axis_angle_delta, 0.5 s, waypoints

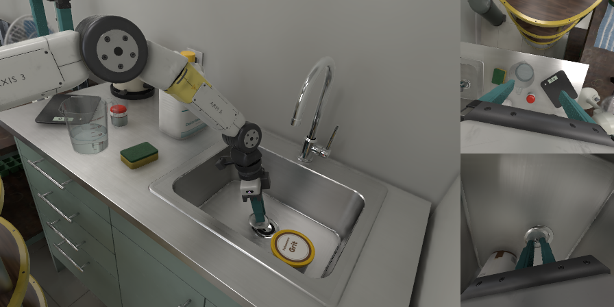R 747 -463 57, 17 -30 -94, 87 49 0, 18. L 509 58 436, 0 0 -100, 0 100 0, 110. Camera 153 -731 681, 69 46 -56, 62 -77 12

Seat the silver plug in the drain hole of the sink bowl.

right position: 1.3 -1.5 -0.7; rotation: 0.00 0.00 1.00 14.9; gripper: 0.0
left position: 0.0 0.0 0.0; rotation: -0.21 -0.98 0.03 0.1
